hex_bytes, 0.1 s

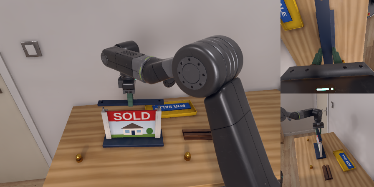R -56 440 622, 0 100 0, -1 0 -100, 29. Camera 682, -2 54 84, 100 3 0

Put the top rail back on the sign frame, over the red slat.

7FD80083B7FE8037F3FFF
